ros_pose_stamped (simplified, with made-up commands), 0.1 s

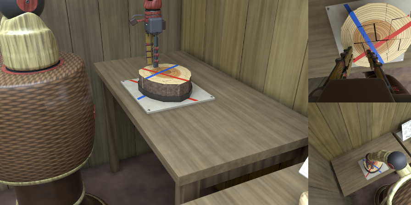R 452 231 120, 0 -1 -100, 13 -99 1, 43. Base. Camera 258 -904 497, 15 88 -44, 98 -17 -1
pose: {position: {x: 0.4520, y: 0.2312, z: 0.1203}, orientation: {x: 0.998, y: 0.063, z: 0.000, w: 0.004}}
gripper: {position: 0.0430}
base: {forward: 0.0000, left: 0.0000, turn_left: 0.000}

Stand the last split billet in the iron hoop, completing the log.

pose: {position: {x: 0.4514, y: 0.2304, z: 0.1657}, orientation: {x: 0.998, y: 0.063, z: 0.000, w: 0.004}}
gripper: {position: 0.0831}
base: {forward: 0.0001, left: 0.0000, turn_left: 0.000}
